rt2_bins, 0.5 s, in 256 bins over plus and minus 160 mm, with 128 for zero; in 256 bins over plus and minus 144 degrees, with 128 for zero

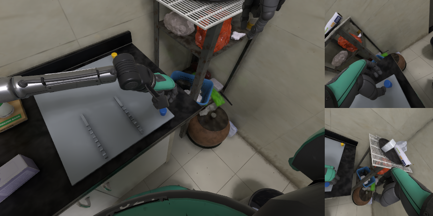R 395 -301 1131, 0 0 -100, 99 -14 0, 11, tips 14 28 124, 15 65 125, 7 44 74, -10 41 66, -22 39 60. L 414 -116 878, 0 0 -100, -44 90 0, 36, tips 15 -22 124, 23 -73 126, 6 -72 125, -10 -40 66, -21 -39 59. Base. Head -15 52. Camera 107 -19 1328, 53 -16 -83, -26 -97 2

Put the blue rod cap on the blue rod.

0 128 128 128 128 128 128 225 128 128 128 128 128 128 128 128 128 128 128 128 128 128 128 128 129 106 128 128 128 160 128 128 128 128 128 128 128 128 128 128 128 128 128 128 128 128 128 128 128 128
